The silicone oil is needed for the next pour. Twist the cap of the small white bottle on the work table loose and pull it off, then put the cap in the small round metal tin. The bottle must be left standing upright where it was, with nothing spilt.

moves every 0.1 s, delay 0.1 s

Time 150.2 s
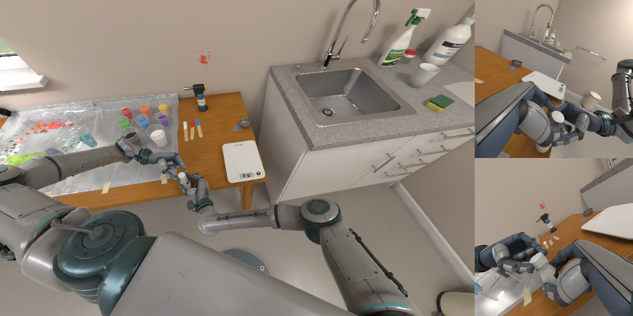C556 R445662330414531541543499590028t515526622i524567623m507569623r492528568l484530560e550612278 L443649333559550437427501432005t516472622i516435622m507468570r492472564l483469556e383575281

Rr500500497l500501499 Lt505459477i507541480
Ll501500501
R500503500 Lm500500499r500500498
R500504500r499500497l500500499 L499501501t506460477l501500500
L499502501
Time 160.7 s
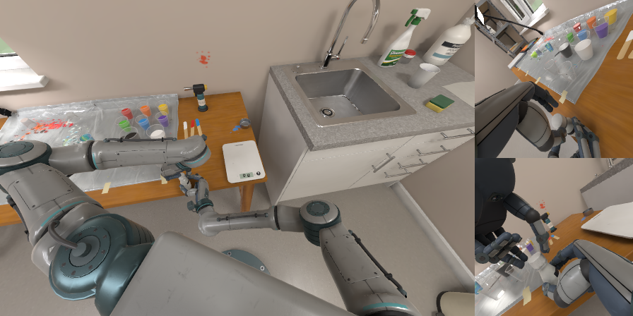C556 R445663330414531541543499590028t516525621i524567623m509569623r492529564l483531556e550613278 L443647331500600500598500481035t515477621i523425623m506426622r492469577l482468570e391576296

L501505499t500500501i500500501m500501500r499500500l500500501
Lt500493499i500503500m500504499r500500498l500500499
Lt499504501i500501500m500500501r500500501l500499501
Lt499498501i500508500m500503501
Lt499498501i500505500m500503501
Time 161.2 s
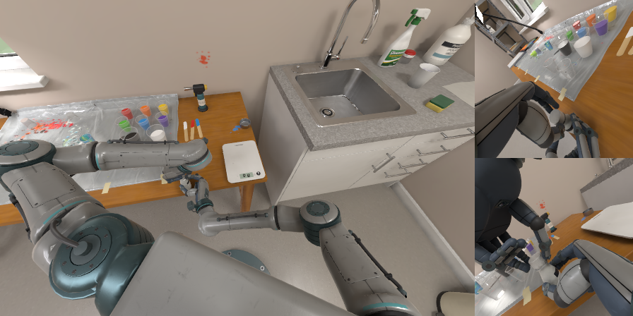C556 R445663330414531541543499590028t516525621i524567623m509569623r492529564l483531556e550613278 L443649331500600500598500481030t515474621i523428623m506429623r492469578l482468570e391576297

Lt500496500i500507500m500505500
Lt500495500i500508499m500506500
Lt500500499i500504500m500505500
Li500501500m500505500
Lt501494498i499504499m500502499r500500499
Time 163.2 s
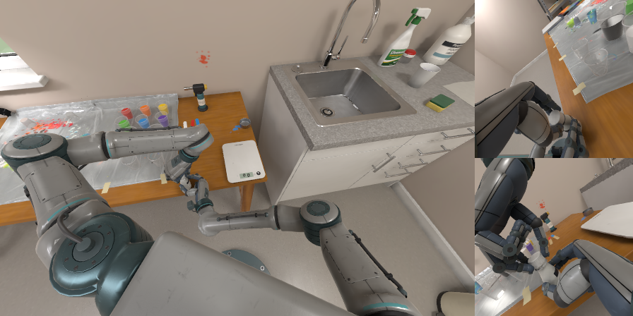C556 R445662330414531541543500590027t516525621i526567623m509569623r492529564l483531556e551613278 L443649331501600501583499555019t513471622i524437623m506436622r492472566l484469557e395578302

L499501500500446500500t506479492i498511497m500509496r500499498
Rt505541479 L499500500500446500500t505478492
L499500500500446500500i498512497r500500498
L500501501500447499500
L500500500500457499500
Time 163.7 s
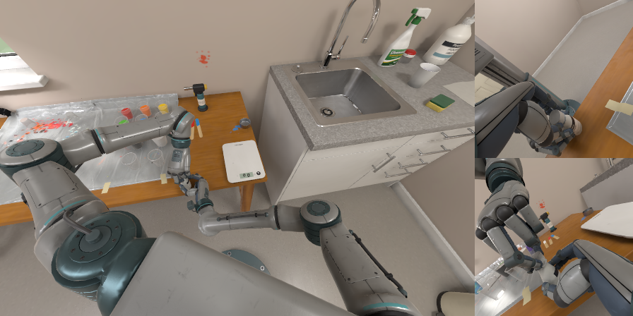C556 R445662330414531541543500590027t517525622i526567623m509568623r492529564l483531556e551613277 L444648331500600500497500600019t514470622i524436623m506436622r492472564l483469556e390578295

L499500500500469499500
L500501500500483500500t505482494i498511497m500508497
Lt504484495i498510498m500507498
Lt504485495
L499501500500500499500
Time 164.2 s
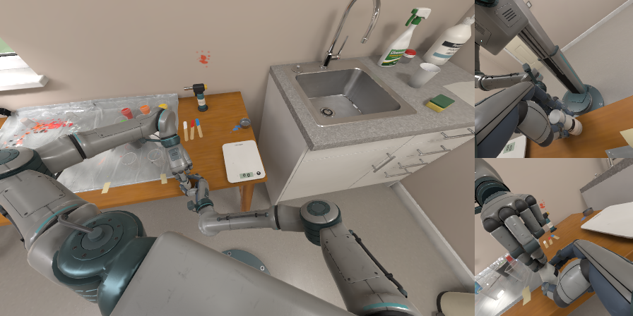C556 R445662330414531541543499590027t517525622i526567623m509568623r492529564l483531556e551613278 L444648331500600500459500591019t515470622i524436623m506436623r492472564l483469556e388576291

Lt504484495
Lt504483495
L500501501500499500500t504482494
L500501501500492500500t504480493i499511497m500508497
L500501500500484500500t504478492i498512497m500509496
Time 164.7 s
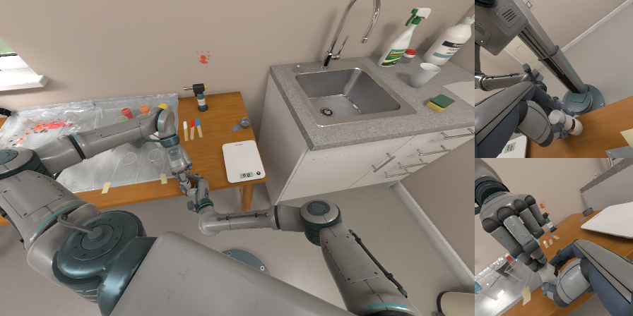C556 R445662330414531541543499590027t517525622i526567623m509568623r492529564l483531556e551613278 L443648331501600500457500591019t515471622i524436623m506436623r492472564l483469556e387576290

L500501500500475500500
Re500501499 L500501500500467500500t505478492e490487479
L500501500499458500500
L500500500499452499500
L501500500500448499500
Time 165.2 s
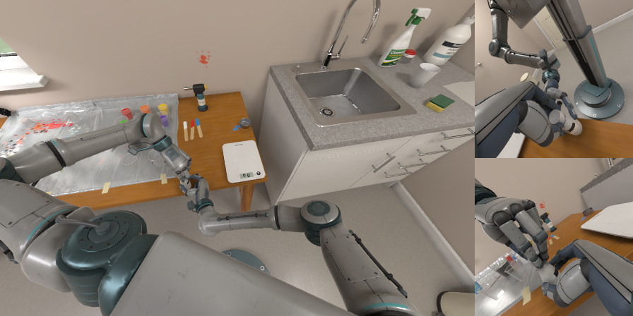C556 R445662330414531541543499590027t517525622i526567623m509568623r492529564l483531556e551614277 L443649331500600500414500550019t515471622i524436623m507436622r492472564l483469556e382569277

L501501500500448499500
L501501500500448499500
L501500500500451499500e499481466
L501500500500461499500
L501501500500472499500e503480490
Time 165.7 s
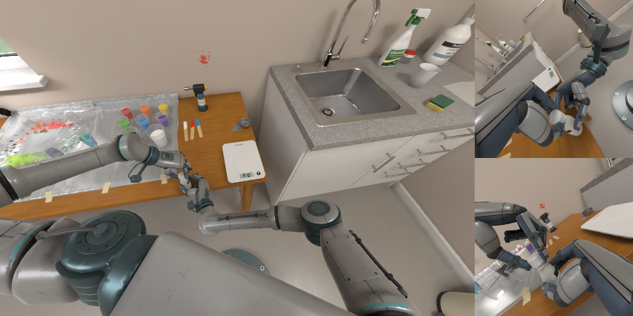C556 R445663330414531541543499590027t517525622i526567623m509568623r492529564l483531556e551614277 L443649331500600500408500460019t515471622i524436623m507436622r492472564l483469556e380560259

L501501500500477500500
L501500500500477500500
L500500500500480499500e501496492
Rt505541479i494475492 L497500499500487500500e495523478
L498500500500492500500e493543471
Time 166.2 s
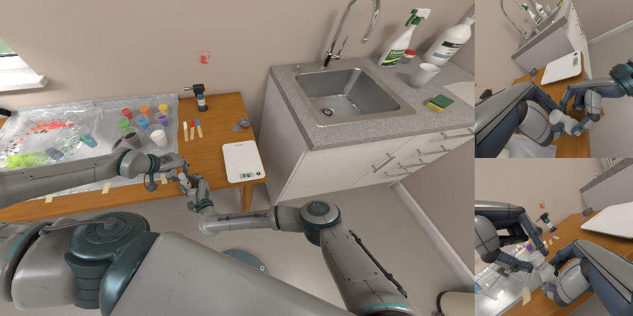C556 R445663330414531541543499590027t517525622i526567623m509568623r492529564l483531556e550614277 L442649331500600500432500427019t516471622i524436623m507436622r492472564l483469556e380557253

L503500500500495499500t502484495i499511498m499506498e496549475
L504501500500495499500t501485495i499510498e499541481
Re500501499 L503500500500495500500t502483494i498511497e501530487
L502501500499495500500t503480493i498511497m500508497e503527489
L501501501499495500500t504478492i498512497m500509497e503526489
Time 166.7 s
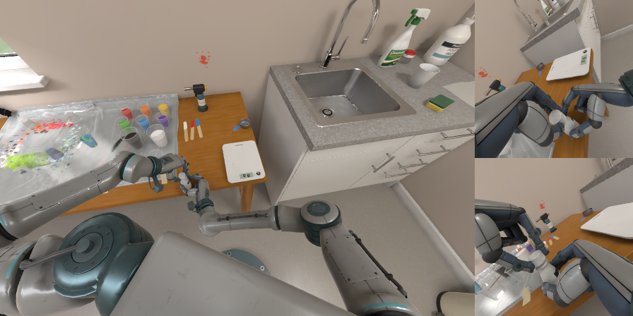C556 R445663330414531541543499590028t517525622i524567623m509568623r492529564l483531556e551614277 L443649331500600501440501420019t514471622i524436623m506436622r492472564l483469556e380578243

L500500501500495500500t505478492e505526488
L501500500500495499500e507525489
L502497500
L501494500
hold
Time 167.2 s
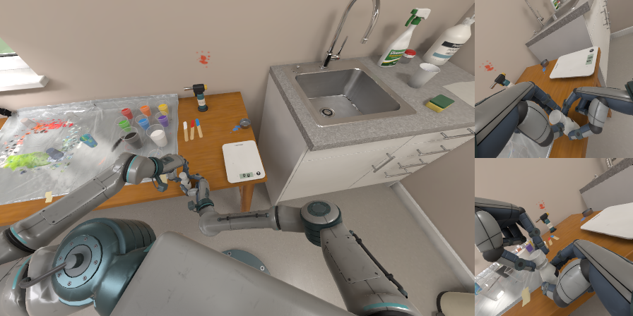C556 R445663330414530541543499590028t518525622i524567623m509568623r492529564l483531556e551614277 L443648331501600500447501415019t515471622i524436623m506436623r492472564l483469556e382587239

L500498500
hold
hold
Rt503538482i497477493m497480492 L499498501t504480493m500508497
R498502500t501531487i497481494m497484494 L498496502t504482494i498511497m500507497
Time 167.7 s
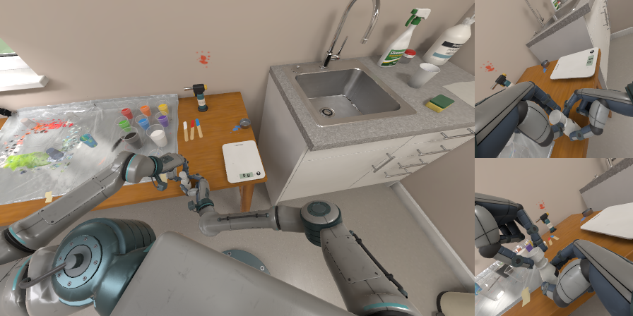C556 R445663330414530541543499590028t518525622i524567623m509568623r492529564l483531556e551614277 L443647331501600500447501415019t515471622i524436623m506436623r492472564l483469556e382587239

Rt500525491i497484496m497487496 L498493502t504484495i498510498m500506498
R498501500t500518495i498489498m498491498 L499490502t503485495i499509498m500505498
Rt501507498i500496499m500497499 L501488504500502500500t502486495
R500501500t501500500i501501500m501501500r500499500 L503488506501504500500t501486496i499509498m500504498
R500500500t501498500i501503500m501503500r500499500 L505488511502506500500t501487496i498508498
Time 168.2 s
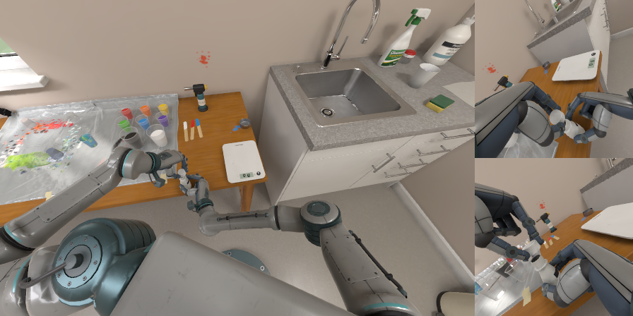C556 R445662330414531541543499590030t517524622i524568623m507569623r492529564l483531556e551614277 L444642333501600500445501416019t516471622i525436623m506436622r492472564l483469556e382587240

Rt501496500i500505500m501505500r500501500 L508488515502508499500t502487496
R500499500t500486499i500517499m500516499r500501505l500499504 L512489521503509498500m500504499
Rt499485500i499517500r500501506l500500508 L517490527503510497500i499507498
R500499500t498490500i499511500m499510500r499502510l500500506 L522492535504511496500
R501499500m499503500l500502509 L526495540505511496500
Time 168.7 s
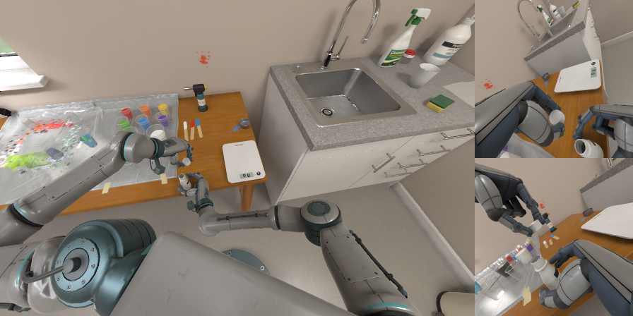C556 R445662330414531541543499590060t517510622i525585623m508585623r492529570l482530562e551613277 L451636344505600505432507427020t515471622i524436623m506436623r492472564l483469556e380586258

R508500497t499500500m499501500r499502506 L527497543505509495500
R516500493r500501504l500502506 L528500543504507495500
R525499488l500501502 L528502543504505495500
R531497486l500501502 L527504542505503495500
R535491484 L527506542505501495500
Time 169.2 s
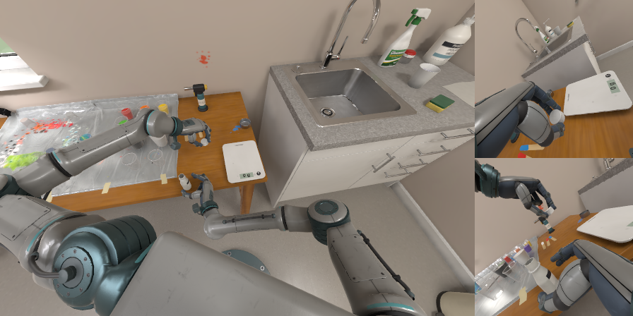C556 R453662326414531541543499590063t515509622i524586623m507586623r491531578l482532569e561611277 L466635367515598511423518439020t515471622i524436623m506436623r492472564l483469556e385577286

R536483483 L527508543504500495500
R529476486l500500501e533486497 L527510543504498495500e529485543
R518473491 L527511543505497495500
R509476495 L526513542505496495500
R504482497 L526514542505494495500
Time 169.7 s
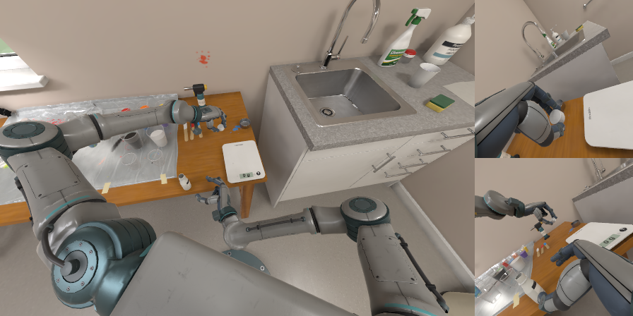C556 R468650319414531541543500590063t515509622i524586623m507586623r491531578l482532570e576603277 L483638391524595519426530440020t515471622i524436623m506436623r492472564l483469556e401570309

R502491499 L526516542505493495500
R501497500 L527517542505493495500
L526520540505493496500
L525522539506493496500
L522521534505494497500
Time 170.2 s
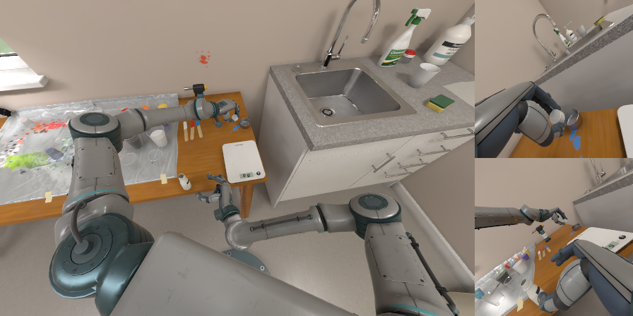C556 R468647318414531541543500590063t515509622i524586623m507586623r492531578l482532570e577602277 L498647413529591529436541435020t515471622i524436623m506436623r492472564l483469556e421584321

L518521528504495498500
L512518521
L506515513501498499500
L502509506
L500504502
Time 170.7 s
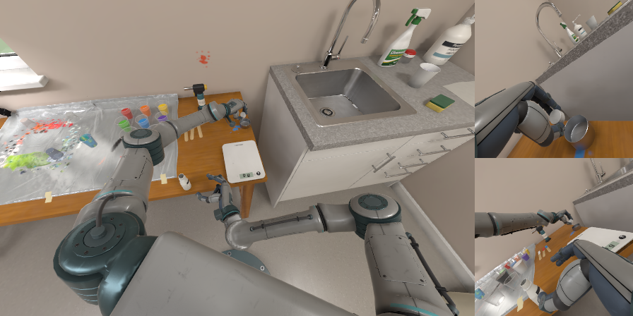C556 R468647318414531541543500590063t515509622i524586623m507586623r492531578l482532570e577602277 L506656425531589534442546433020t515471622i524436623m506436623r492472564l483469556e436597322

hold
hold
L503501499
L506503498
L509506497
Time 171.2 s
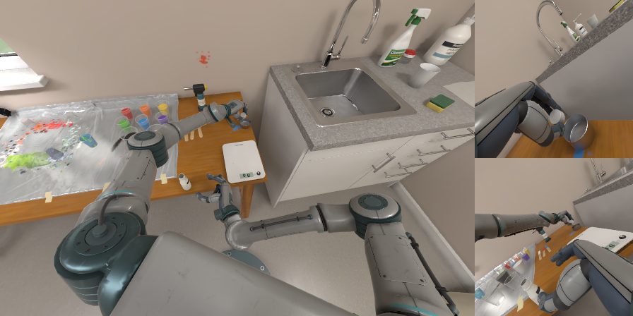C556 R468647318414531541543499590063t515509622i524586623m507586623r492531578l482532570e577602277 L507657425531589534442546433020t515471622i524436623m506436623r492472564l483469556e436598323

L508509497t501488497
L506511498
L502510500
L501508500
L500506500
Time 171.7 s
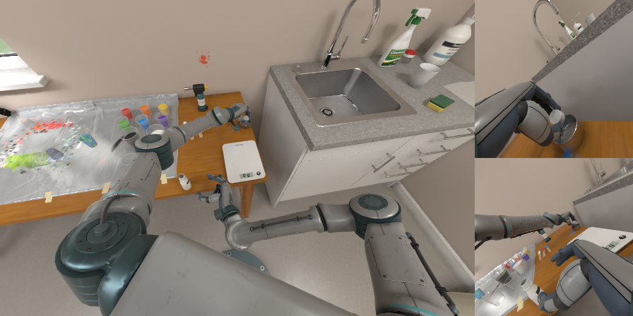C556 R468647318414531541543499590063t515509622i524586623m507586623r492531578l482532570e577602277 L510662424531589534442546433020t515471622i524436623m506436623r492472564l483469556e440602322

L501503500
hold
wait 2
Lt501494498i499504499m500502499r500500499
Lt500501500i500501500m500501500r500499500
L500499501t500502500i500498500m500498500r499500500
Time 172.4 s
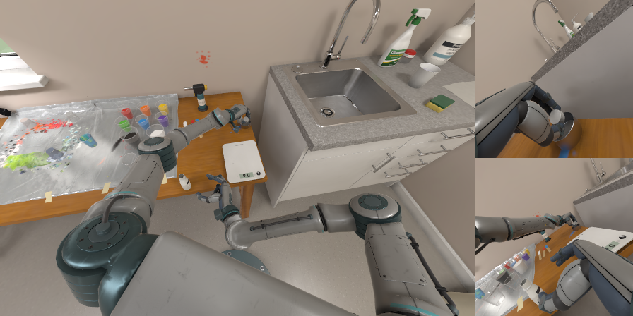C556 R468647318414531541543499590063t515509622i524586623m507586623r492531578l482532570e577602277 L510663424531589534442546433021t515472622i524435623m506435623r492471564l483469556e441602322

Lt500504500i500496500m500496500r500500499
Lt500505500i500493500m500492500r500500503l500501503
Lm500494500r500499507l499500504
Lt500502500r499499506l499500509
Li499499500r499498508
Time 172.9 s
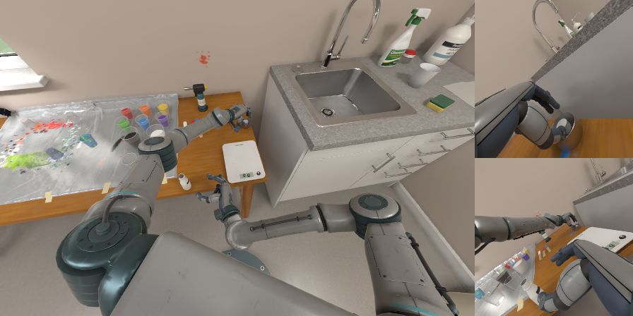C556 R468647318414531541543499590063t515509622i524586623m507586623r492531578l482532570e577602277 L510663424531589534442546433034t515477622i525428623m506428623r492471570l483469561e441602322

Lr499498507l499499507
Lr500499503l500499503
L500500501r500499503l500499505
hold
L500496500t501507500i500492500m500492500l500499502
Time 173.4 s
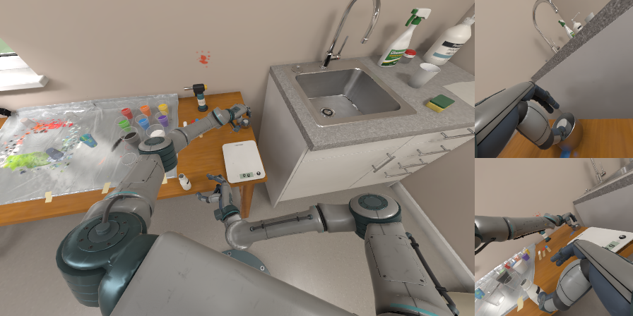C556 R468647318414531541543499590063t515509622i524586623m507586623r492531578l482532570e577602277 L510663424531589534442546433034t514477622i524428623m506428623r491469578l482468569e441602322

L498490499l500500502
L496482497
L494476493t500503500l500500501
L491472488
L487469484
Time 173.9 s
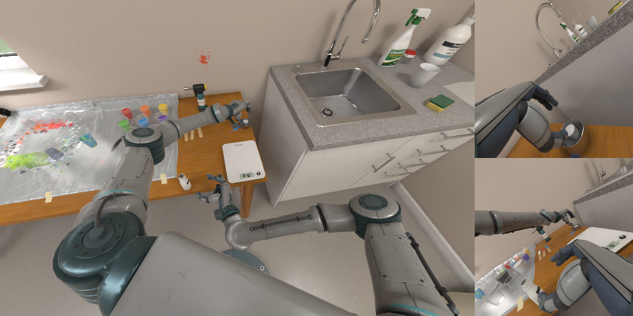C556 R468647318414531541543500590063t515509622i524586623m507586623r492531578l482532570e577602277 L508652422531588535442547433049t515485622i524420623m506420623r491469578l482468570e432590324

L482470480499500500500
L479474477
L479478476
L482483478499500500500
L486487482
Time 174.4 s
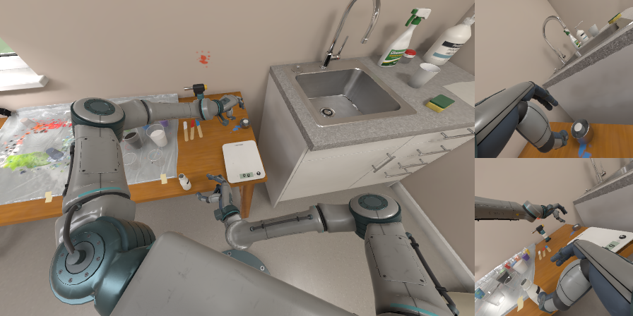C556 R469647318414531541543499590063t515509622i524586623m507586623r492531578l482532570e577602277 L497638410531588535442547433049t515485622i524420623m506420623r491469578l482468570e418568320

L490491487
L494495492
L497498497
L499499500499500500500
L500500500
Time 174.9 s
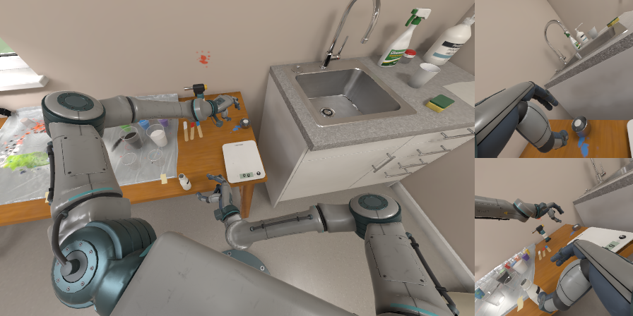C556 R469647318414531541543499590063t515509622i524586623m507586623r492531578l482532570e577602277 L494635407531589535442546433049t515485622i524420623m506420623r491469578l482468570e414564317

hold
hold
hold
hold
hold
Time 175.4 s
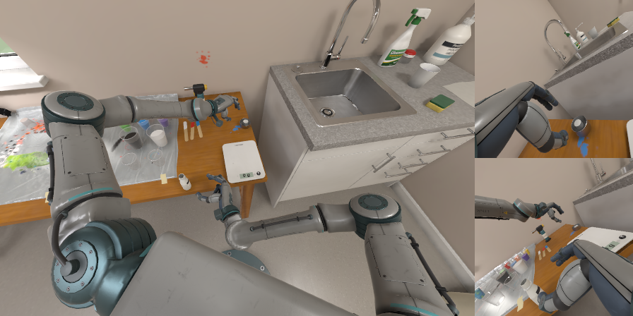C556 R468647318414531541543499590063t515509622i524586623m507586623r492531578l482532570e577602277 L494635406531589534442546433049t515485622i524420623m506420623r491469578l482468570e414564317

hold
hold
hold
hold
hold
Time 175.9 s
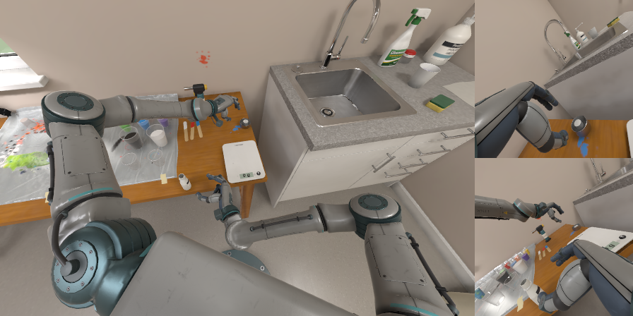C556 R468647318414531541543499590063t515509622i524586623m507586623r492531578l482532570e577602277 L494635406531589534442546433049t515485622i524420623m506420623r491469578l482468570e414564317

done
